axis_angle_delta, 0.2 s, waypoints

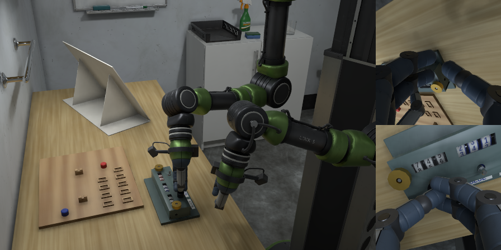R 435 -191 73, 0 0 -100, -60 -80 0, 0, tips 0 -1 142, 12 1 144, -12 2 144. L 418 -59 114, -15 -39 -91, 75 55 -36, 6, tips 0 12 145, 12 -11 146, -12 -11 147. Base. Camera 963 460 710, -57 -67 -47, -77 64 1

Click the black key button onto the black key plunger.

right position: 0.0 0.0 0.4; rotation: 0.07 1.00 0.04 0.5; thumb: 0.0 1.8 -1.1; index: 0.0 -1.5 -0.8; middle: 0.0 -1.5 -0.7
left position: 0.2 0.0 0.0; rotation: 0.43 0.90 -0.04 0.1; gripper: 0.6; thumb: 0.0 0.0 0.0; index: 0.0 0.0 -0.1; middle: 0.0 0.1 -0.1
base: 0.0 0.0 0.0
